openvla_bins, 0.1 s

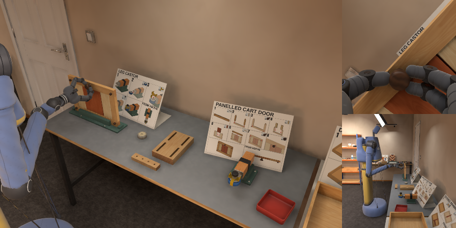R -512 -173 1820, 55 -46 70, 53 84 14, 24, tips 0 -25 158, 15 20 160, -15 21 159. Base. Camera 1101, -2 -84 -54

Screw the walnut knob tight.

128 128 128 147 110 154 15 128 128 128 128 128 128 128 128 128 128 128 128
